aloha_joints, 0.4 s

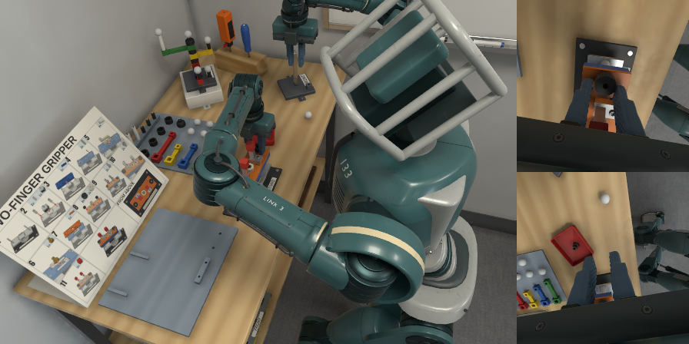R joints 129 76 -100 112 -70 111 -51, 353 -363 257, 1 0 -100, -100 0 -1, 18. L joints 101 -10 -96 74 102 -86 -12, 404 -139 120, 1 0 -100, -100 8 -1, 27. Torso joints 315. Base. Camera 37 580 931, 30 -59 -75, -93 -35 -10
[1.765, -0.172, -1.672, 1.293, 1.785, -1.493, -0.203, 0.24, 2.253, 1.321, -1.750, 1.956, -1.222, 1.942, -0.887, 0.16, 0.315, 0.000, 0.000, 0.000]

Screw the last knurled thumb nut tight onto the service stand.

[1.760, -0.233, -1.663, 1.239, 1.779, -1.504, -0.194, 0.24, 2.253, 1.322, -1.750, 1.957, -1.221, 1.943, -0.887, 0.16, 0.315, 0.000, 0.000, 0.000]
